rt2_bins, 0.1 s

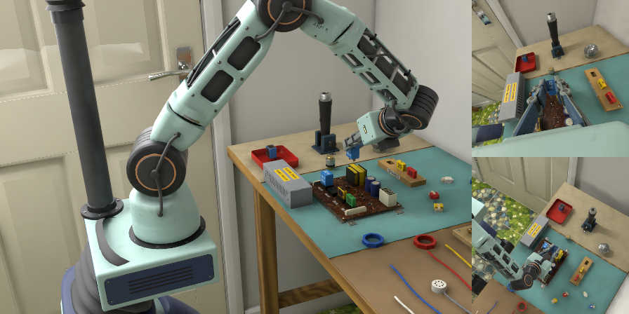R 524 141 123, 1 82 -57, 100 -1 0, 20. Base. Camera -121 -958 652, 27 87 -40, 94 -33 -6

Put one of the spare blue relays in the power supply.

0 114 123 127 128 128 128 255 128 128 128
